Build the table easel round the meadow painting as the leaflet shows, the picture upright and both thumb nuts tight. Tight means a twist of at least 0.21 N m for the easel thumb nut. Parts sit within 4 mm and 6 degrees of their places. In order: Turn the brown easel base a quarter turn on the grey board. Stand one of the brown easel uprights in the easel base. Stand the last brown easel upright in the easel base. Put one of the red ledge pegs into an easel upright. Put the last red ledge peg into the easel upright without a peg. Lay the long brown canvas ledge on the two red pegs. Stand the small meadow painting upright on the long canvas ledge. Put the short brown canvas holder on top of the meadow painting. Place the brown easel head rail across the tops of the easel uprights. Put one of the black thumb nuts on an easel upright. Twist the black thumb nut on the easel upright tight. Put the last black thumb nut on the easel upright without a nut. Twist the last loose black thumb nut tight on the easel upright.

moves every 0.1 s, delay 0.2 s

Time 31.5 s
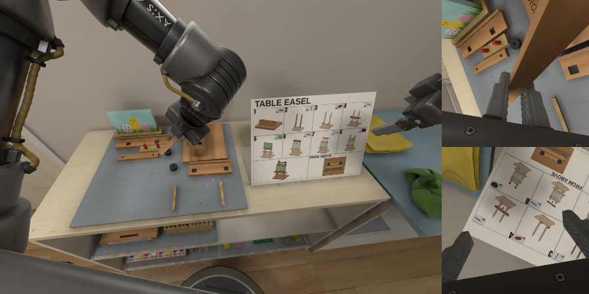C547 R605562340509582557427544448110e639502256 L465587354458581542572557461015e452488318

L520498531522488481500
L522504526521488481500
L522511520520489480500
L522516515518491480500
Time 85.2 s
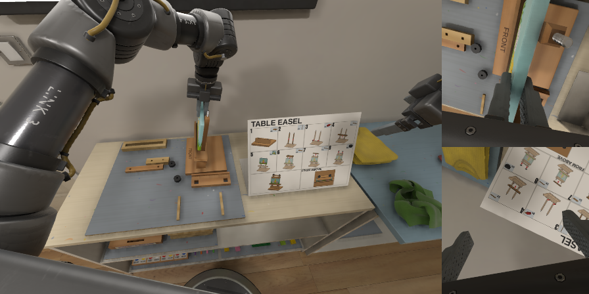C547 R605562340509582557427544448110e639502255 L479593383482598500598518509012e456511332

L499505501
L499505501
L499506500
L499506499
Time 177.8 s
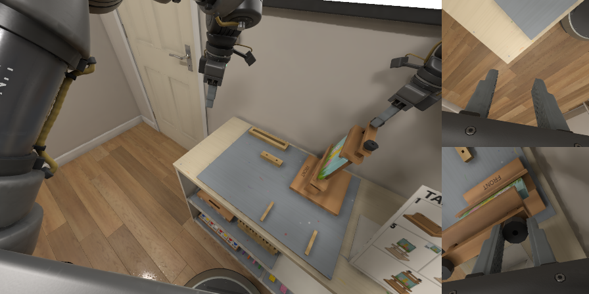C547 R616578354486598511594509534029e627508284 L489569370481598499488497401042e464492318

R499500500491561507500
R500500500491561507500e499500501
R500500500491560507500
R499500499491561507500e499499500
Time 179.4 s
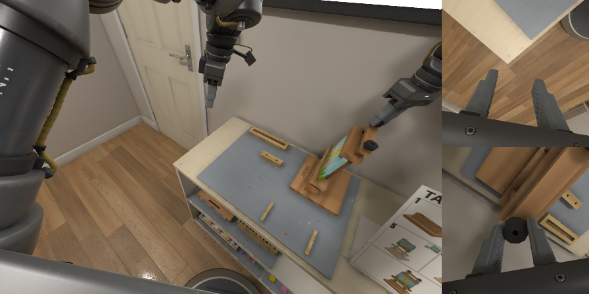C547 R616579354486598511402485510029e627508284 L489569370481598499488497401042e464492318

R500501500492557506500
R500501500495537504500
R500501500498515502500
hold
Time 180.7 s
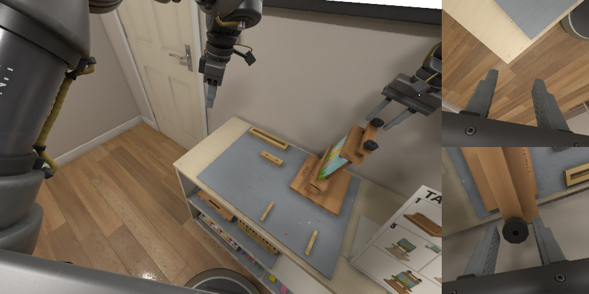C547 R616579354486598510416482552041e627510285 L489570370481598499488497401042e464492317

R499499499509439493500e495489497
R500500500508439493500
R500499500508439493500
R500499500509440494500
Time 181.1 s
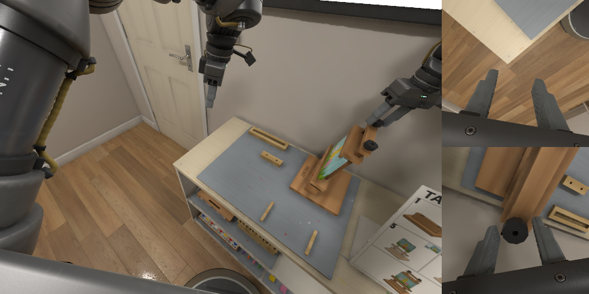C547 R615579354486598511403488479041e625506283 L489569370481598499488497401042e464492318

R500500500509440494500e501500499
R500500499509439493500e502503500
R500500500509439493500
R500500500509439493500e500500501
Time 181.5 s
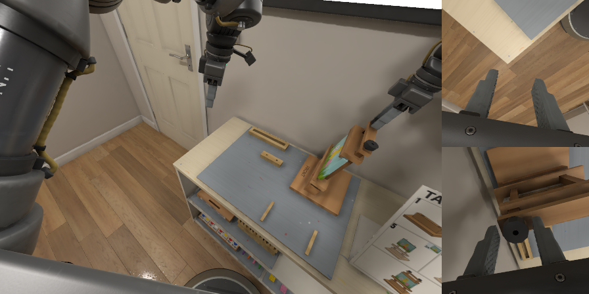C547 R615579354486598511461505408041e625505283 L489569370481598499488497401042e464492318

R500500500509439493500
R500500500508440493500e500501501
R500499500508439493500e500502501
R500500500508440494500
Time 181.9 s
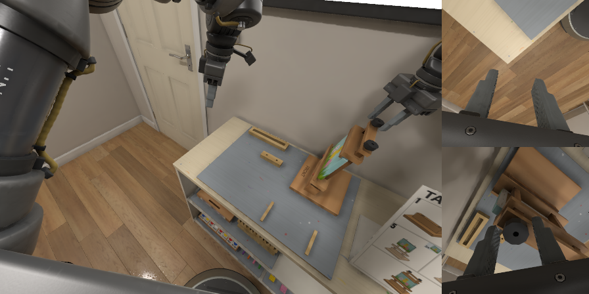C547 R616579354486598511535515408041e625504283 L489569370481598499488497401042e464492318

R500500500509439494500e501501499
R499500500509439494500
R500500499509440493500e501501500
R500499499509439493500e502502500
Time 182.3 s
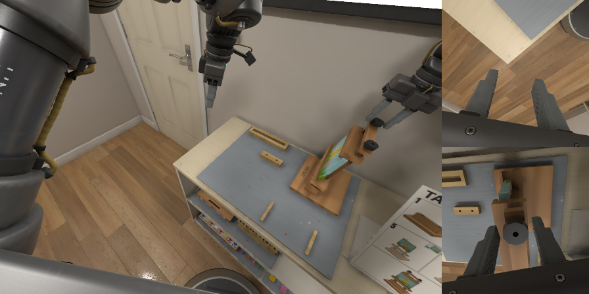C547 R616579354486598511593517468041e625504283 L489569370481598499488497401042e464492317

R500500500509439494500
R500500500508439494500e500501501
R499500500509439493500
R499500500509440493500e500500500
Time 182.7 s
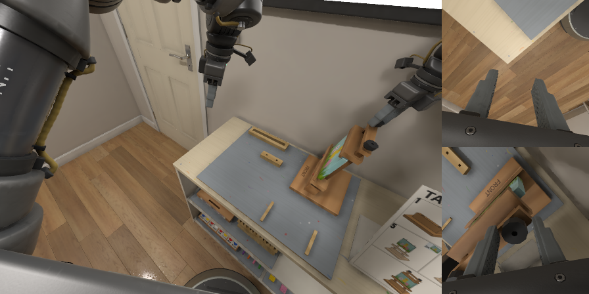C547 R616579354486598510585507552041e625505283 L489569370481598499488497401042e464492318

R500499500509439493500e500500500
R500499500508439494500
R500500500508444494460
R500500500505463496500
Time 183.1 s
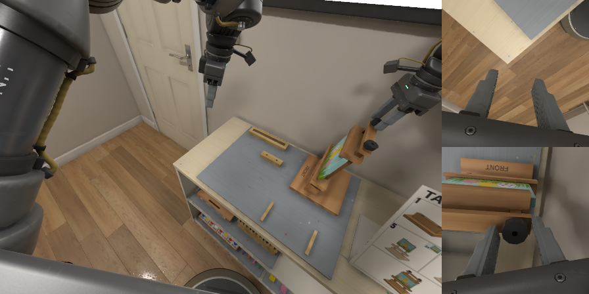C547 R616579354486598511517492598041e625504283 L489569370481598499488497401042e464492318

hold
hold
R500499500500500500500
hold
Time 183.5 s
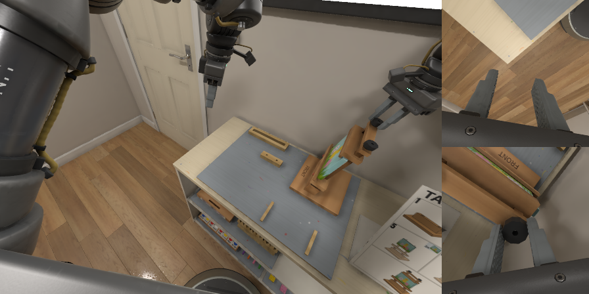C547 R616579354486598510484487598029e624503283 L489570370481598499488497401042e464492318

hold
hold
hold
R500499499
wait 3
R500499500497524502500
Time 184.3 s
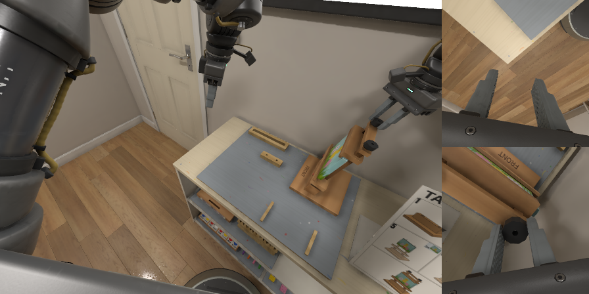C547 R616579354486598510484487598029e624503282 L489570370481598499488497401042e464492317

R500499500493547505500
R500499500492559507500
R500499499492560506500
R500499499491561506500
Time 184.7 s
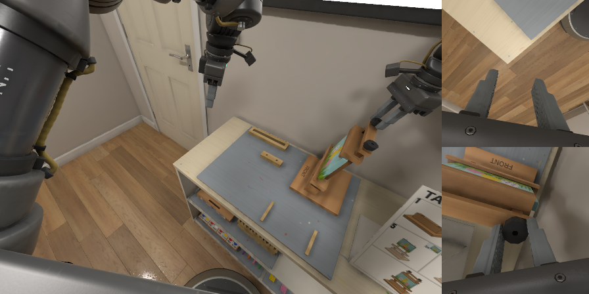C547 R616579354486598511536495593029e626506283 L489570370481598499488497401042e464492317

R500499500491561507500e501505502
R500499500491561506500e499500501
R500499500491560506500e499499501
R500499499491561507500e500500501
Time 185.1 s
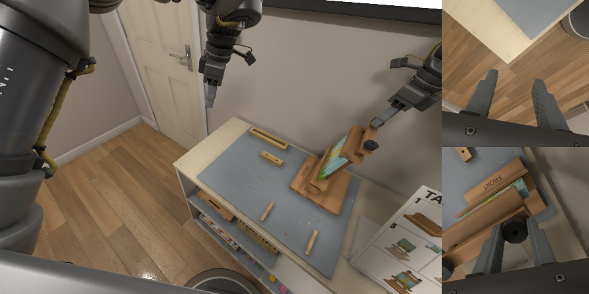C547 R616579354486598511594510534029e627508284 L489569370481598499488497401042e464492317

R500499499491561507500e499500501
R500499499491561506500e498498501
R500499500491560507500
R500499500491561507500e498498501
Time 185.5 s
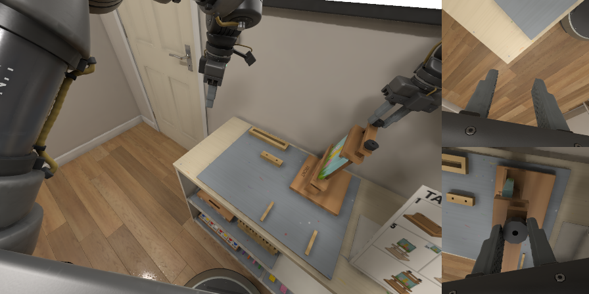C547 R616579354486598511585518450029e627508283 L489569370481598499488497401042e464492317

R500499499491561507500
R500499499491561507500e498497501
R500500499491560507500
R499499499491560507500e498498501
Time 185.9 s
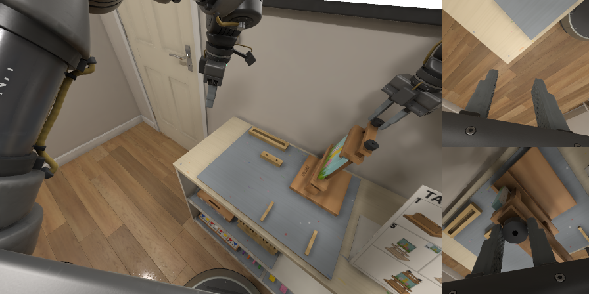C547 R616579354486598511515513402029e627509283 L489570370481598499488497401042e464492317

R500500499491560507500e497497501
R499499500491560507500
R499499500491560507500e499499501
R500500499491561507500e499499501
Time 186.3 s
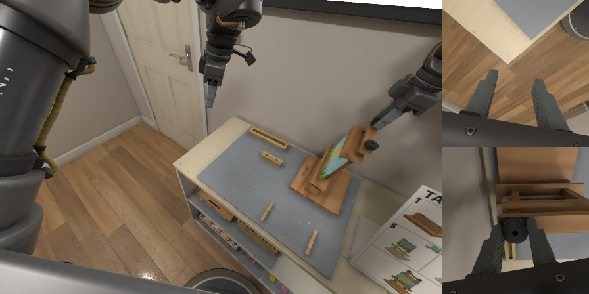C547 R616579354487598511436500423029e627508284 L489569370481598499488497401042e464492317

R500500499491561507500e499498499
R500500499491561507500
R500500500491561507500e500501501
R500500500491561507500
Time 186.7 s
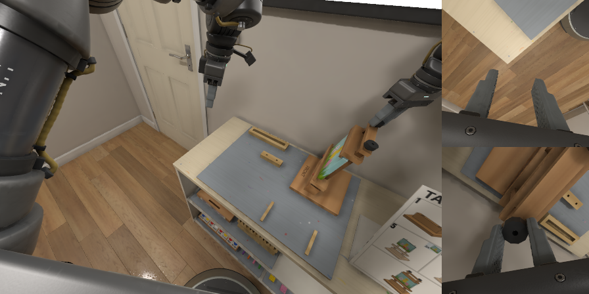C547 R616579354487599511401487499029e627509284 L489569370481598499488497401042e464492318

R499500499492557507500e502504501
R500500499495538504500
R500500500498515502500
hold
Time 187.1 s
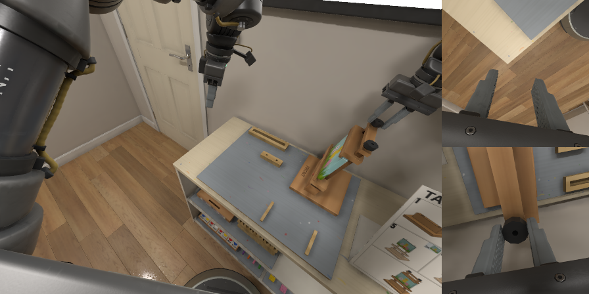C547 R616579354486598511428483567029e627510284 L489569370481598499488497401042e464492318

hold
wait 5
R500500500500500500515
R500500500500500500512
hold
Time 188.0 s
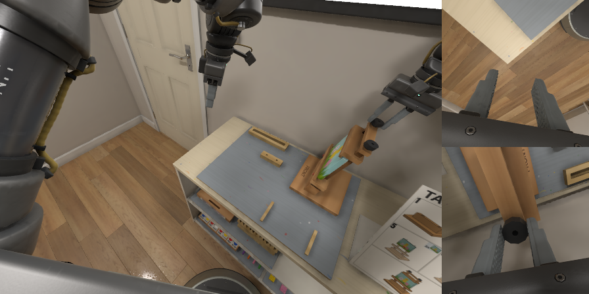C547 R616579354486598511429483569030e627510284 L489569370481598499488497401042e464492318

hold
R499500500502487499500
R499500500505465496500
R500499500507447494500
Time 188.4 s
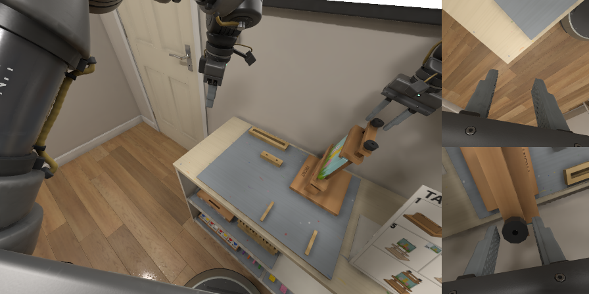C547 R616579354486598511425482564041e627510284 L489569370481598499488497401042e464492317

R500499500508440494500e495489497
R499500499509439494500
R500500499509439493500
R500500500509439493500
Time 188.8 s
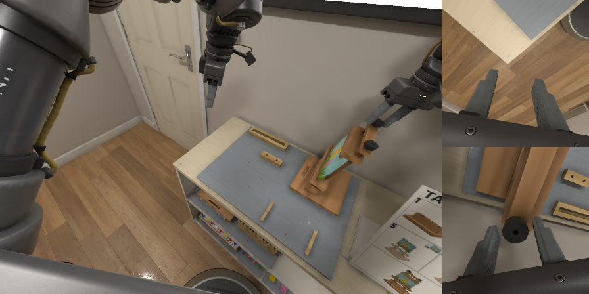C547 R616579354486598511401487490041e626506283 L489570370481598499488497401042e464492317

R500499500509439493500e499498500
R500500500508440494500
R500500500508439494500e500501501
R500500500509439493500e500501500
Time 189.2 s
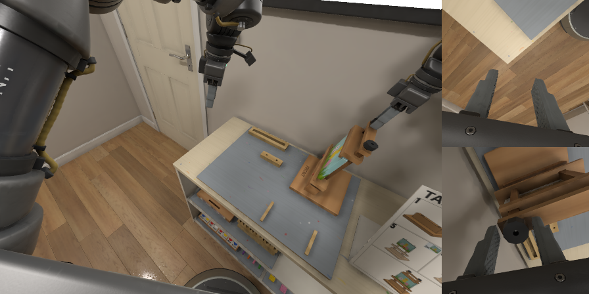C547 R616579354486598510451502413041e625505283 L489570370481598499488497401042e464492318

R500500500509439493500
R500500499509440493500e501501500
R499499500509439493500
R500500500509439494500e501501500
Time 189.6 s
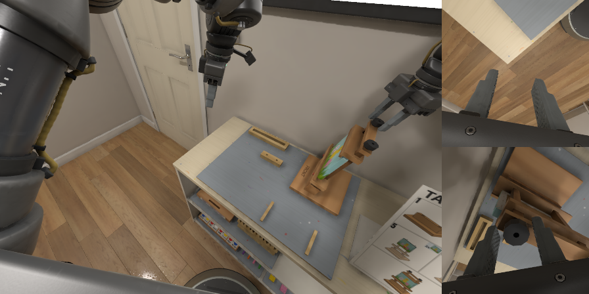C547 R616579354486598511534515407041e625505283 L489569370481598499488497401042e464492317

R500500500509439494500e501502501
R500500500509439493500
R500500500509439493500e500500500
R499499500509439493500
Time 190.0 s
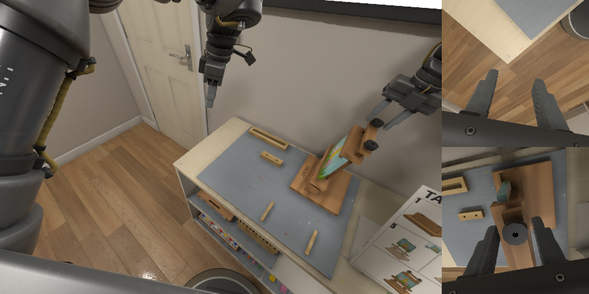C547 R616579354486598511589517458041e625505283 L489569370481598499488497401042e464492317

R500500500508440493500e500501501
R500499500508440493500e500501501
R500500500508439494500
R500500499509439494500e501500499
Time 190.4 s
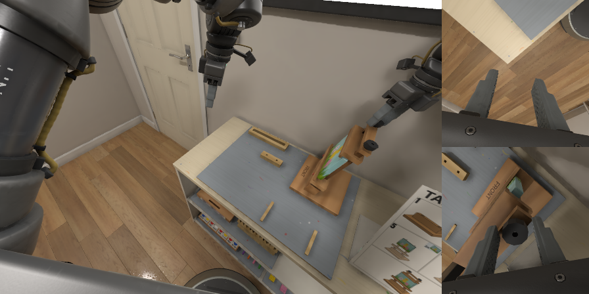C547 R616579354486599511586506551041e625505283 L489570370481598499488497401042e464492318

R499500499509439494500e502502499
R500500499509439494500e502502500
R500499500509439493500
R500499500507452495460
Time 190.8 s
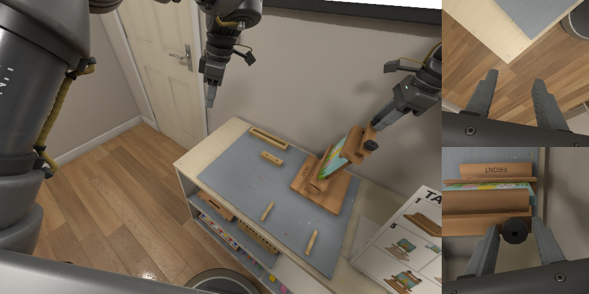C547 R616579354486598511517492598041e625505283 L489569370481598499488497401042e464492318

R499499500503475497500
hold
R500500500
hold
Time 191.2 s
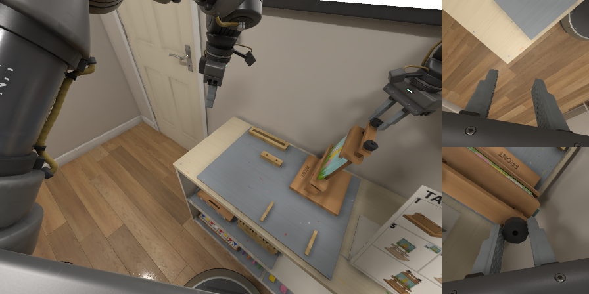C547 R616579354486598510484487598029e624503283 L489570370481598499488497401042e464492318

hold
hold
hold
R500500500497524502500
R500500500493547505500
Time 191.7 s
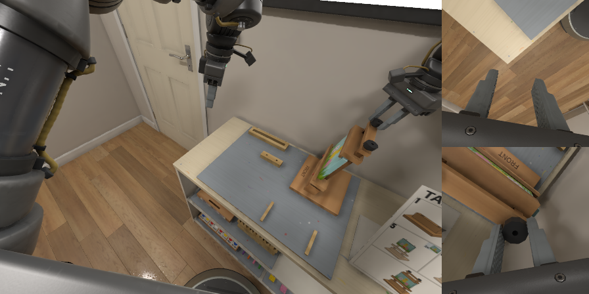C547 R616579354486598510484487598029e624503283 L489570370481598499488497401042e464492318

R500501500492560507500
R500501500491561506500
R500501500491561506500
R500501500491561506500e501504502
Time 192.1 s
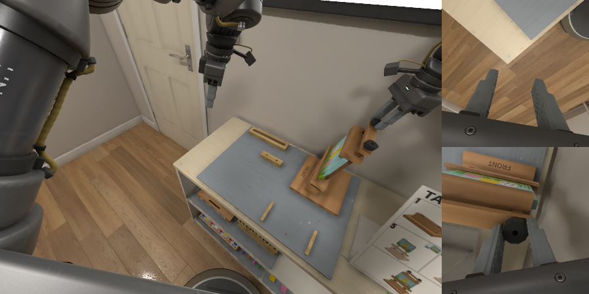C547 R616579354486598511555499584029e627507284 L489570370481598499488497401042e464492318

R500501500491561507500
R500501500491560506500e498499501
R500501500491561507500e498498501
R500501500491560507500e498498501
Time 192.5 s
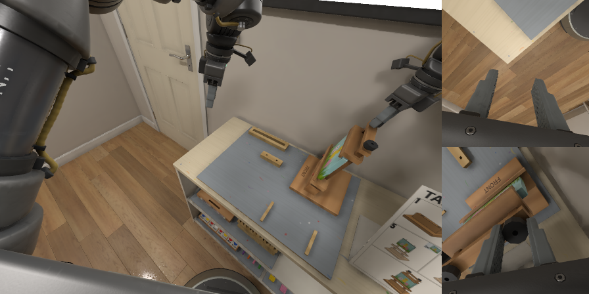C547 R616579354486598511597511523029e627509284 L489570370481598499488497401042e464492318

R500501500491561507500e499499501
R500501500490561507500
R500501500490561507500e498500502
R500501500491561507500
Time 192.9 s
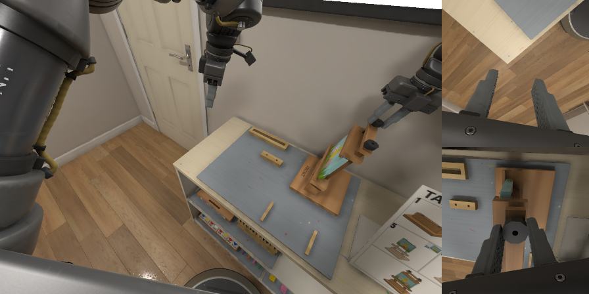C547 R616579354486598511579518441029e627509284 L489569370481598499488497401042e464492318

R500501500491560506500e498498501
R500501500491561507500e498498502
R500501500491560507500e498497501
R500501500491560507500
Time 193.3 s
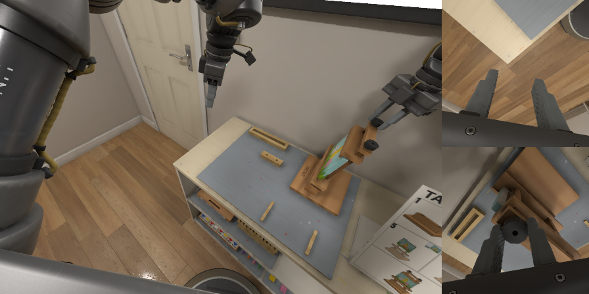C547 R616579354486598511494511401029e627508284 L489569370481598499488497401042e464492318

R500501500490560507500e499501502
R500501500490561507500e498499501
R500501500491561507500e499499501
R500501499491561507500e499500501
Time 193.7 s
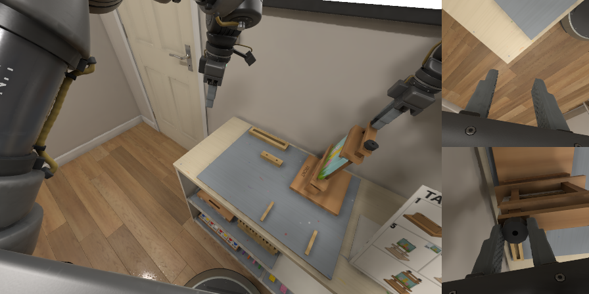C547 R616579354486598511421496439029e627509284 L489570370481598499488497401042e464492318

R500501500491560507500
R500501500491560507500e499500501
R500501500491561507500
R499501500492557507500e501504502
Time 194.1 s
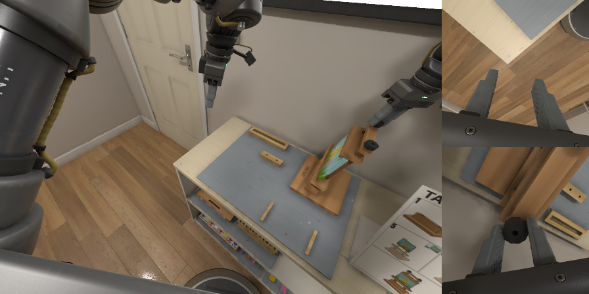C547 R616579354487598511402485510029e627509284 L489569370481598499488497401042e464492318

R500501500494537505500
hold
hold
R500501500500500500500
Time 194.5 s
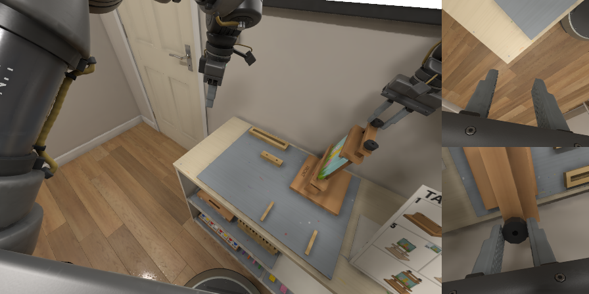C547 R616579354486598511429483568029e627510285 L489569370481598499488497401042e464492318

hold
hold
R500501500500500500514
R500501500500500500512
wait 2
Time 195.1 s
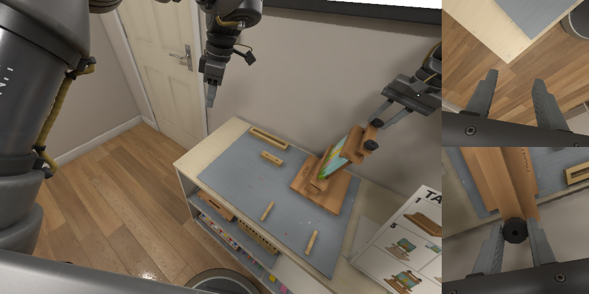C547 R616579354486598511430483569041e628510284 L489569370481598499488497401042e464492317

R499499500502487499500
R499499500505465497500
R499499500507448494500
R500499500508442493500e495488498
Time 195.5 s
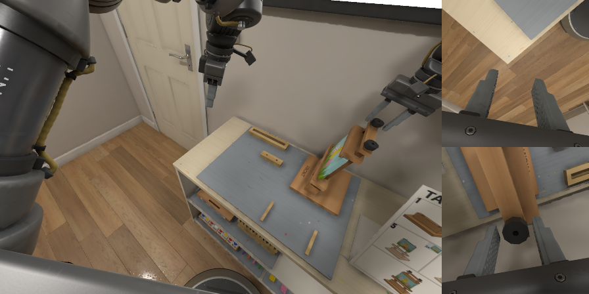C547 R616579354486598511422482560041e627509284 L489569370481598499488497401042e464492317

R500499500508442494500
R500499500508442494500
R500500499509442494500
R500500500509441494500e499498498
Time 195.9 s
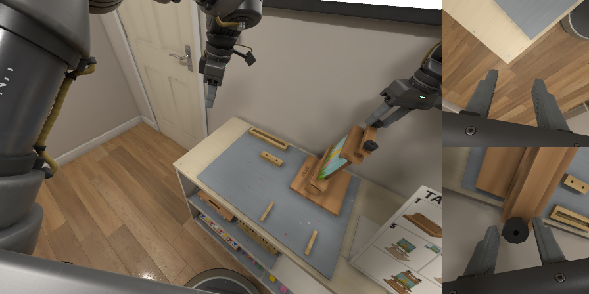C547 R616580354486598510402488483041e625506284 L489570370481598499488497401042e464492318

R500500500508442494500
R500500500508442493500e500502501
R499499500509442493500
R500500500509442494500e502502500
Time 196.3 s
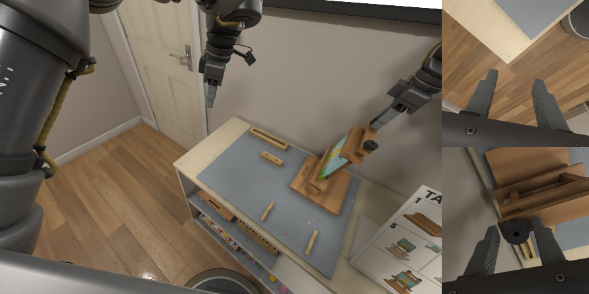C547 R616579354486598510455503411041e625505283 L489569370481598499488497401042e464492317

R500500500508442494500
R500500500508442493500e500501501
R499500500509441493500e502502500
R500500499508442494500
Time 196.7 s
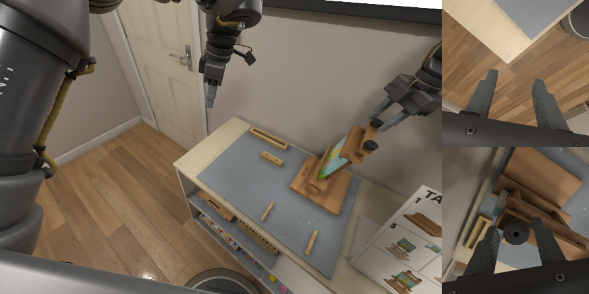C547 R615579354486598511536515408041e625505283 L489569370481598499488497401042e464492318

R500500499508442494500e500500500
R500499500509442494500e501501500
R500500500507454495460e502504501
R500500500503476497500
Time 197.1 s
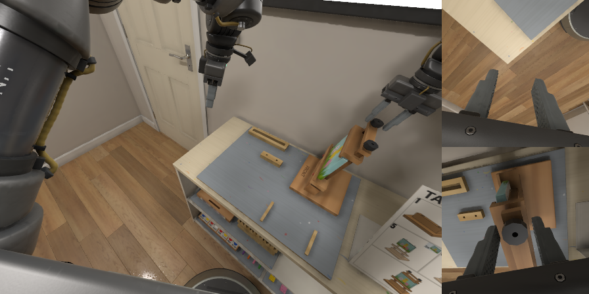C547 R616580354486598511588517456041e625505283 L489570370481598499488497401042e464492318

R500500500501493499500
hold
hold
hold
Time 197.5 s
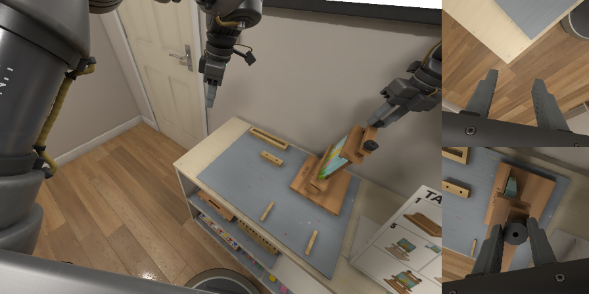C547 R616579354486598511598515487029e626506283 L489569370481598499488497401042e464492318

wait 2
R500500500497523503500
R500500500493547505500
R500500500492559506500
R500500500492559506500e502504501
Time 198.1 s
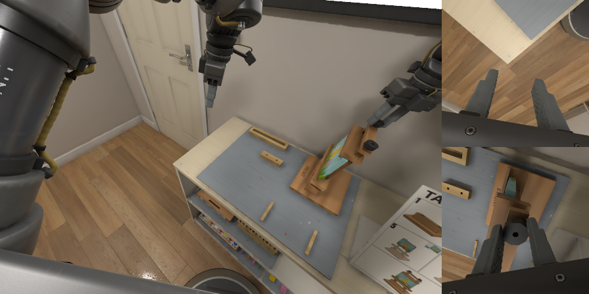C547 R616579354486598510593517467029e626507284 L489569370481598499488497401042e464492317

R500500500492559506500e501501500
R500500500491560506500e499498500
R500500500491560506500
R500500500491560506500e499500500
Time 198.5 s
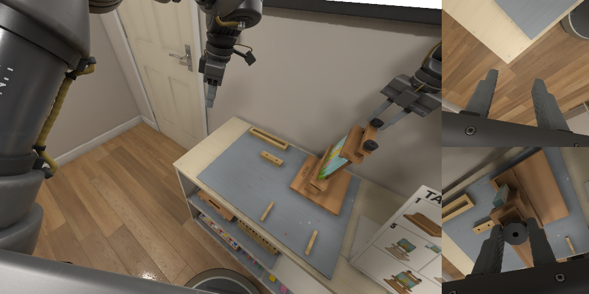C547 R616580354486598511535515408029e627509284 L489569370481598499488497401042e464492318

R500500500491559506500e498498499
R500500499492557506500e499498500
R500500499493546505500
R500500500494534504500
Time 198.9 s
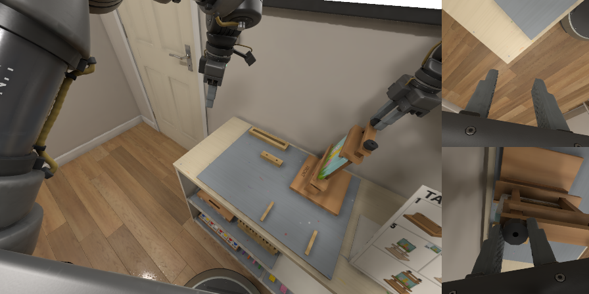C547 R616579354486598511454503411029e627509284 L489569370481598499488497401042e464492318

R500500500495526503500e497497501
R500500500496524502500
R500500499496524502500
R500500499496525503500
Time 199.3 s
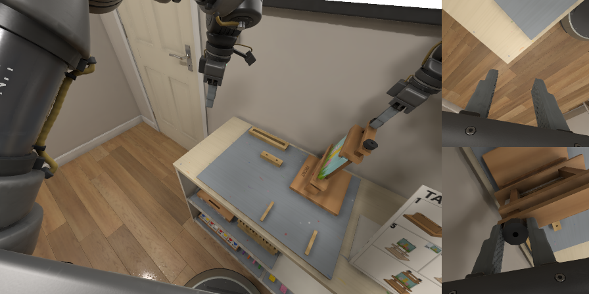C547 R616580354486598511418495443029e627509284 L489569370481598499488497401042e464492318

R500500500496525503500e499499501
R500500500496523503500e496495500
R500500500497518502500
R500500500498513502500
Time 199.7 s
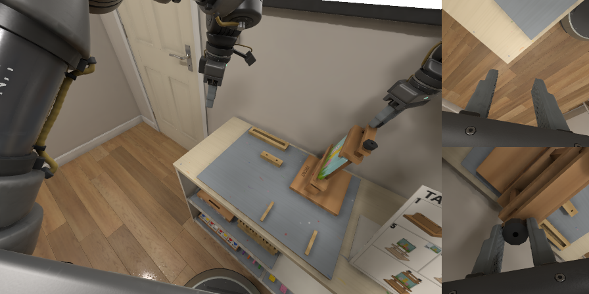C547 R615580354486598511403489477029e627509284 L489570370481598499488497401042e464492318

R500500500498510502500
R500500500498509501500
R500500500500498500500
hold
